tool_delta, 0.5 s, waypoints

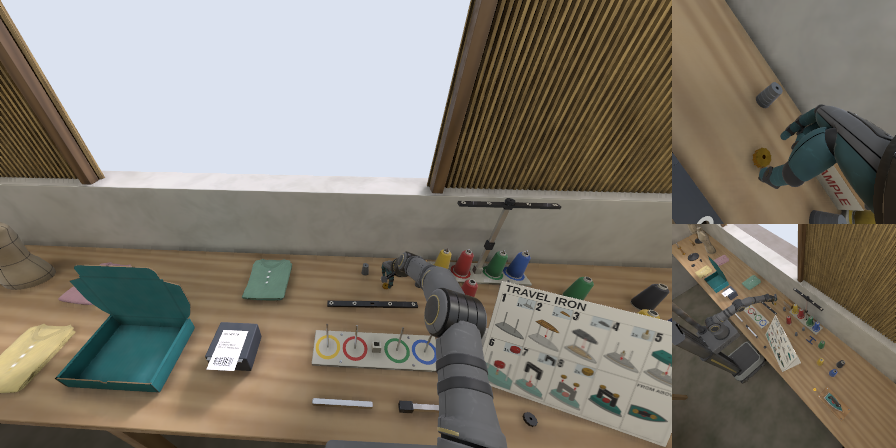R 195 750 656, 0 100 0, -21 0 98, 30, tips 13 10 105, 13 68 105, 5 37 62. Base. Camera 1575, 0 59 80, 100 0 0

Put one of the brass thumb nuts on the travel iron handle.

R501500531500499496499t500500500i500500500m500500500 B500500500
